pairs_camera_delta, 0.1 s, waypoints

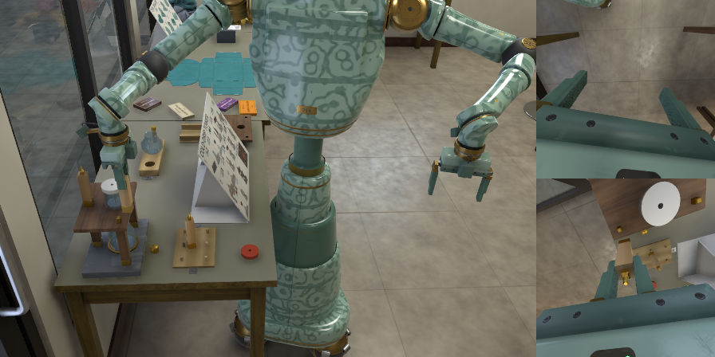R -368 7 1263, -1 82 58, 3 -58 82, 23. L 483 37 1285, -3 82 58, 98 14 -15, 110. Base. Camera 1051, 3 -82 -58

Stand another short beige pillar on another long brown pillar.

R: position x=-15 y=+6 z=-2 rotation rx=-0.3 ry=-4.8 rz=-3.3 grip=-23 | L: position x=+0 y=+0 z=+0
